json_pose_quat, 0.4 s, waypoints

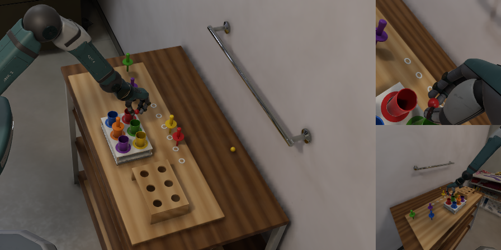R 545 301 936, 1 0 -100, 86 51 1, 14, tips 15 32 124, 24 61 125, 7 61 125. Base. Camera 488 -1052 2302, 13 68 -72, 99 -7 10
{"arm": {"position": [0.545, 0.301, 0.936], "rotation": [0.003, 0.495, 0.869, 0.001], "gripper": 0.014, "thumb": [0.015, 0.032, 0.124], "index": [0.024, 0.061, 0.125], "middle": [0.007, 0.061, 0.125]}, "base": [0.000, 0.000, 0.000]}

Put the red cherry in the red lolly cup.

{"arm": {"position": [0.518, 0.330, 0.922], "rotation": [0.002, 0.468, 0.884, 0.000], "gripper": 0.011, "thumb": [0.015, 0.034, 0.124], "index": [0.024, 0.060, 0.125], "middle": [0.007, 0.060, 0.125]}}
